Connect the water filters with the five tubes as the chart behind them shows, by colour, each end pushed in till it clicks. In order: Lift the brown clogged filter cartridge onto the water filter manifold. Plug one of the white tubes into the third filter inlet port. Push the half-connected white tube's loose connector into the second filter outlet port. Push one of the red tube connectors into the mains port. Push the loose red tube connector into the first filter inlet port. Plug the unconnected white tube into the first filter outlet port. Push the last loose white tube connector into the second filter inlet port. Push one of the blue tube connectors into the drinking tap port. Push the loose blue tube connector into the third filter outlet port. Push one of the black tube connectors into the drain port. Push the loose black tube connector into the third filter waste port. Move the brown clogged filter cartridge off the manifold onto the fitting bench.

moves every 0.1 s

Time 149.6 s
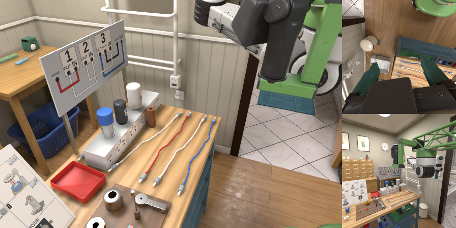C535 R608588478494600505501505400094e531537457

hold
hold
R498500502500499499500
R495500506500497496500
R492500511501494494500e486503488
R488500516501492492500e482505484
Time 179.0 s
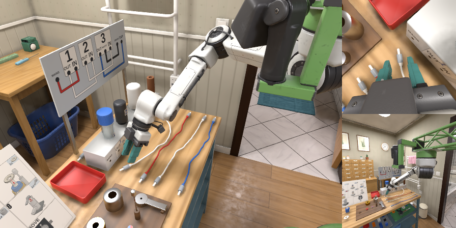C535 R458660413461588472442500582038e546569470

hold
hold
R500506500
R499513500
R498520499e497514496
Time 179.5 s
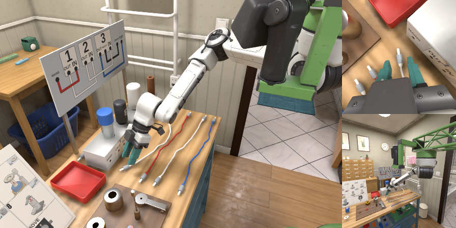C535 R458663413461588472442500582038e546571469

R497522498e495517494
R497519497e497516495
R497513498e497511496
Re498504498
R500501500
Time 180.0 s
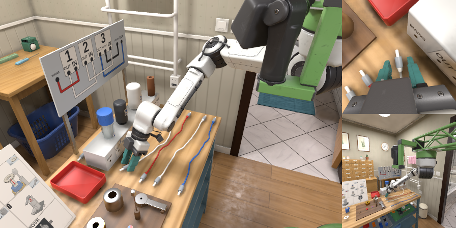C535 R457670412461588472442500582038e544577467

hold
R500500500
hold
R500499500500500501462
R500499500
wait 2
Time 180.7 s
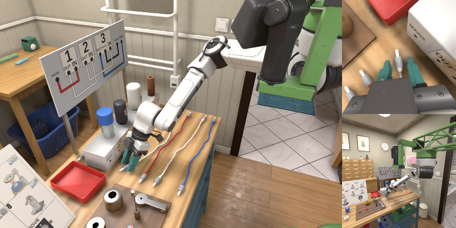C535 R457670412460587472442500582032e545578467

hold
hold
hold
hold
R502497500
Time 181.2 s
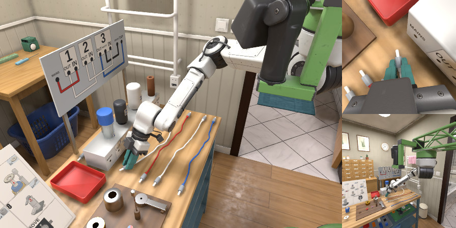C535 R457670412460587472442500582014e545578467

R504492499
R507485503500505500500
R510479510500512499500
R512480519500518499500
R511486525500522500500e529510511
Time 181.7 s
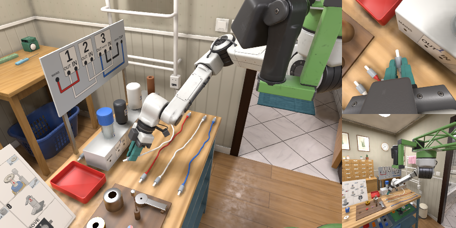C535 R462662417457588480459500591014e552577471

R511492529501525500500e527515508
R510495530501527499500e524517505
R510496530500527499500e522517503
R511496531500527500500e520515502
R511497530500526500500
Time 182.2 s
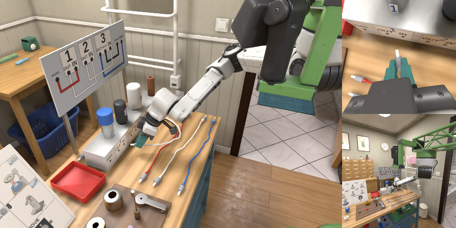C535 R467660433453588503506500600014e565585474

R511498529500525499500
R506501527500523499500
R499505525501518499500
R493508519501512500500
R492507511500506500500
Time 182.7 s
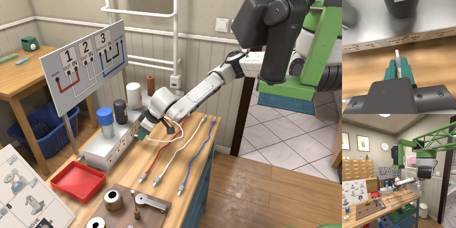C535 R468662446457589518538500593014e568592472

R494505505500502500500
R497502502
R499501500
hold
hold
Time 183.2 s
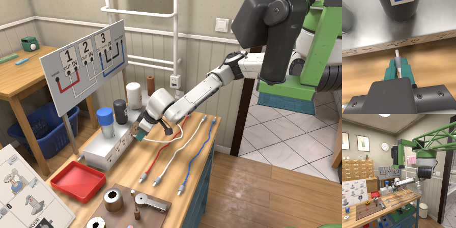C535 R466663446457589518538500592014e567593472

R498500502e498497501
R495500503500500501500e497497500
R493501503
R493501502
R493501503
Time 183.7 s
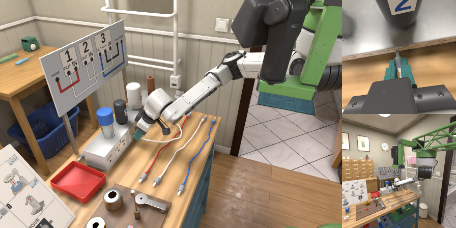C535 R464664448457588518538500592014e565592471

R492499504500500501500
hold
hold
hold
R493498504501500501500
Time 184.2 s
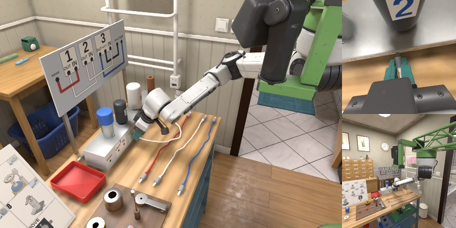C535 R463664448457589518538500592014e564592471

R490498505
R488498506
R487497507501500503500
R486497508502500504500
R485497508
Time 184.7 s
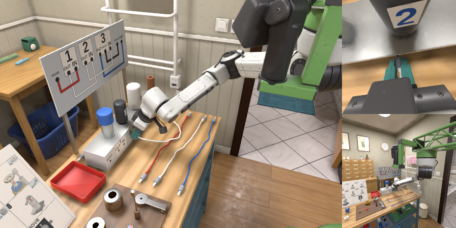C535 R461664449459589517538500592014e562592471

R485497508
hold
R488497507
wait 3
R495498503501500502500
R500499500500500500500e500498501
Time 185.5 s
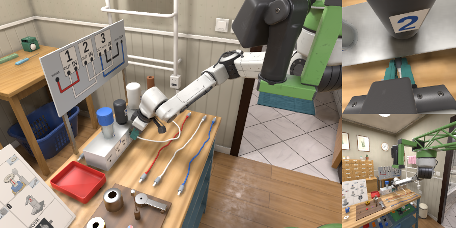C535 R460664449459589517538500592014e562592470

R501499499e500498501
Re500498501
hold
hold
R501499500500500500524
hold
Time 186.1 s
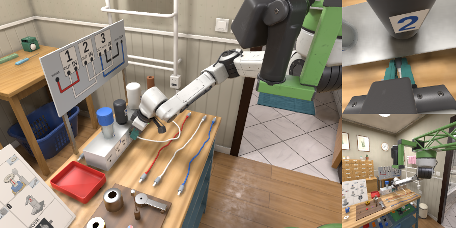C535 R460664449459589517538500592014e561591471

hold
hold
hold
hold
hold
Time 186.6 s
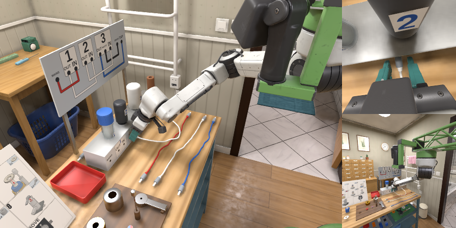C535 R461663449459589517538500592038e562591471

hold
R501497499
R503491498500499500500
R506485493500495500500
R510481484500488500500
R510484476500481500500
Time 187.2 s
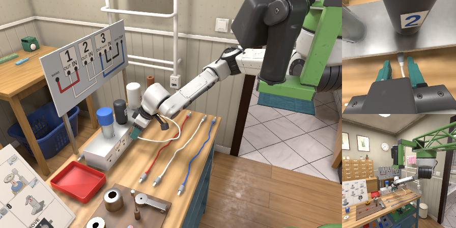C535 R463658446457589514531500595038e564587473

R509493473500476500500e506484507
R507499471499473500500e502484505
R507501470499473500500e499484504
R507501470500473501500e496484503
R507502470500472501500
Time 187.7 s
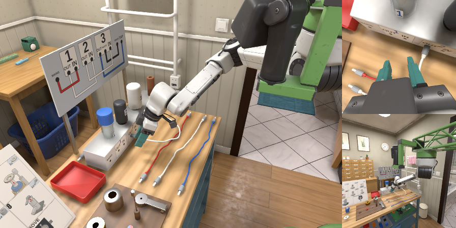C535 R467657431455589493485500599038e564579475

R507502471499472500500
R508502471499473500500
R508502471500473500500
R509503470500473500500
R509503471500473500500e474473492
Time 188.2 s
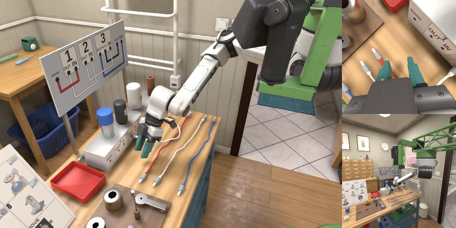C535 R471658415464589472439500579038e557569475

R509504472499473500500
R508503476499476500500
R507503479500480500500
R506502485500485500500
R503501490500490500500
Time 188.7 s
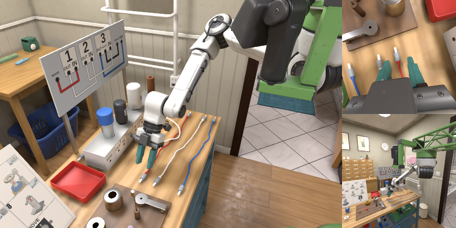C535 R475660403477588459413500549038e545559469

R502500495500494500500
hold
hold
hold
R500506500500501500500
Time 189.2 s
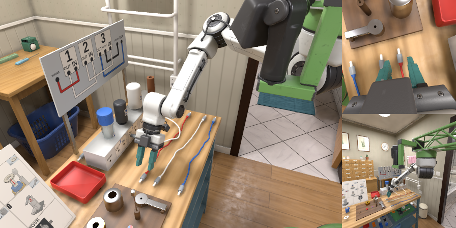C535 R475660402479588458411500545038e543558468

R499513499
R499519497500501500500
R498521496e495517496
R499518497
R499512497
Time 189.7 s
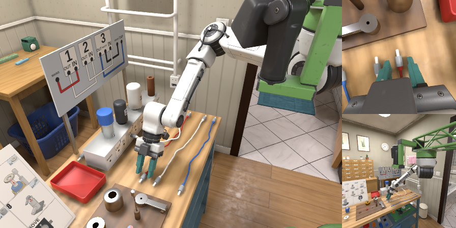C535 R474669401479588458411500546038e542565467

R500506498
hold
R500500500
hold
hold
R500499500500500500462
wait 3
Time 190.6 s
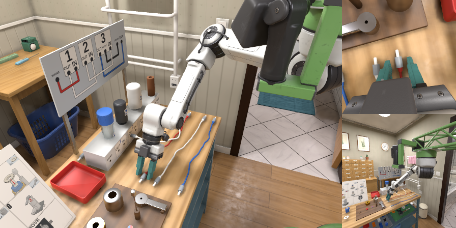C535 R474671400479588459411500546032e541567467

hold
hold
hold
hold
R500497500
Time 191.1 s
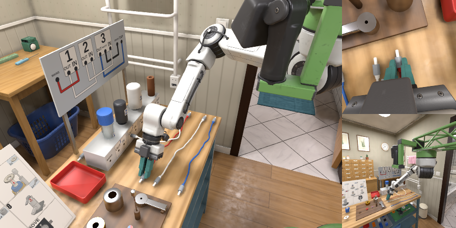C535 R474670400479588459411500546014e541567467

R500490500500501500500
R497483501500506500500
R492480502500514500500
R488482503500520500500
R486488503500525500500
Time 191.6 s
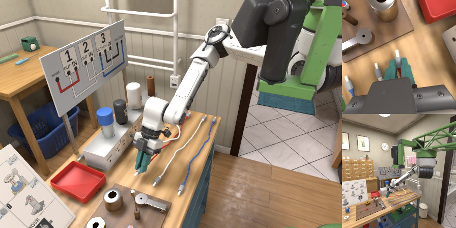C535 R470662401471589464423500564014e546568469

R485493504500527500500e512529502
R485495504500528500500
R486495505500528500500
R488496504500528500500
R489498505500528500500
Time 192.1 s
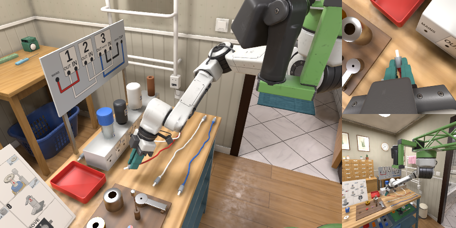C535 R463660404457589483464501593014e551584469

R489498504500528500500
R490498504500528500500e493522487
R491498504501528500500e490519486
R491499505501528500500e488518485
R491499505500527500500e487517484
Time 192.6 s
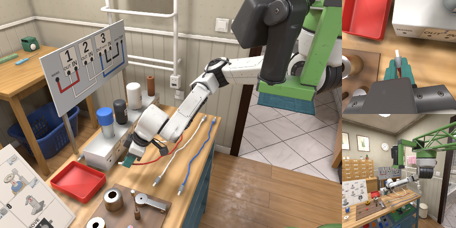C535 R458659406455589506514500599014e547596462

R490501505500524500500e487514484
R486506506500520500500e486511484
R485508507500514500500
R487508506
R492505503500502500500
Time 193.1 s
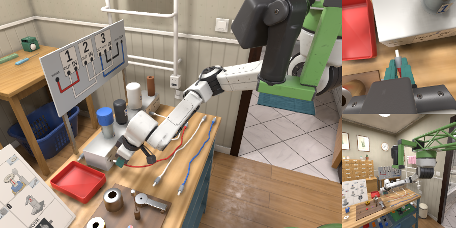C535 R452662410458589517539500592014e541601455

R496502501
hold
hold
hold
R498500501
R496501503
